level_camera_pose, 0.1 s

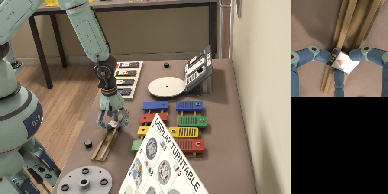R -191 786 1076, 0 100 0, -88 0 48, 35, tips 0 -24 132, 23 13 134, -23 13 134. Base. Camera 803, -5 53 85, 100 10 0
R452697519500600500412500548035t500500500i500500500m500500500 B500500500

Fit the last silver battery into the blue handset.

R452697519500600500412500548020t500501498i493497497m507497497
